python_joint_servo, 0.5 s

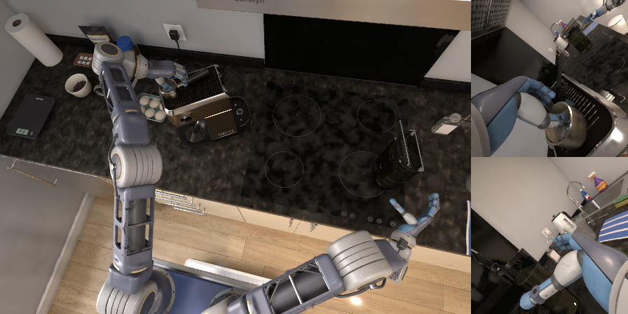R joints 48 61 -15 99 145 87 -62, 655 -589 185, 93 33 14, 33 -94 0, 81, tips 13 -22 97, 17 100 98, 4 101 98, -10 102 95. L joints -5 56 -58 53 96 101 -99, 829 174 339, 11 -25 -96, -39 88 -27, 35, tips 13 -13 104, 17 -60 105, 4 -60 105, -11 -61 103. Torso joints 657. Camera 356 -219 1095, 33 19 -93, 23 -97 -12
right.servo_j([0.840, 1.063, -0.266, 1.724, 2.537, 1.518, -1.081])
right.gripper.move(0.081)
right.move_thumb(0.013, -0.022, 0.097)
right.move_index(0.017, 0.100, 0.098)
right.move_middle(0.004, 0.101, 0.098)
right.move_ring(-0.010, 0.102, 0.095)
left.servo_j([-0.083, 0.970, -1.020, 0.928, 1.682, 1.763, -1.732])
left.gripper.move(0.035)
left.move_thumb(0.013, -0.013, 0.104)
left.move_index(0.017, -0.060, 0.105)
left.move_middle(0.004, -0.060, 0.105)
left.move_ring(-0.011, -0.061, 0.103)
torso.move(0.657)

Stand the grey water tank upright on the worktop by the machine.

left.servo_j([-0.030, 0.944, -0.992, 0.801, 1.677, 1.784, -1.621])
left.gripper.move(0.030)
left.move_thumb(0.013, -0.019, 0.105)
left.move_index(0.018, -0.061, 0.105)
